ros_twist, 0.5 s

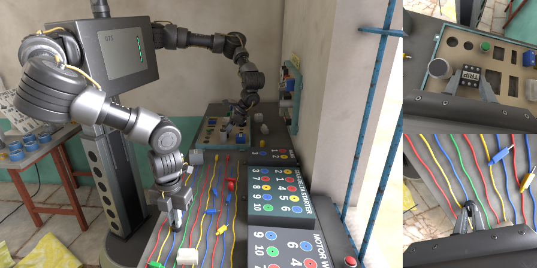R 511 -301 32, 0 0 -100, 99 15 0, 11. L 408 277 45, -53 -19 -83, -34 94 0, 39. Base. Camera 873 -696 555, -48 77 -43, 87 49 -8

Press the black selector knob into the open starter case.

right_twist: {linear: {x: 0.000, y: 0.000, z: 0.001}, angular: {x: 0.00, y: 0.00, z: 0.00}}
right_gripper: {position: 0.000}
left_twist: {linear: {x: 0.001, y: 0.001, z: 0.001}, angular: {x: 0.00, y: 0.00, z: 0.00}}
left_gripper: {position: 0.052}
cmd_vel: {linear: {x: 0.000, y: 0.000}, angular: {z: 0.000}}
